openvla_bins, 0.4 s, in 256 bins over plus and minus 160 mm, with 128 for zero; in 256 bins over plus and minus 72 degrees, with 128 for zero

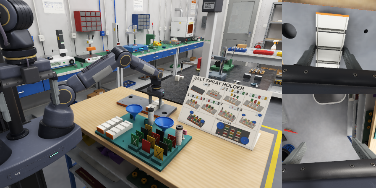R -282 35 482, -1 92 39, 65 -29 70, 110. L 98 77 1270, 0 92 39, -82 -22 53, 66. Base. Camera 601, 0 -92 -39

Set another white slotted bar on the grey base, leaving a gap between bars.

128 128 128 128 128 128 255 128 113 121 128 128 128 152 128 128 128
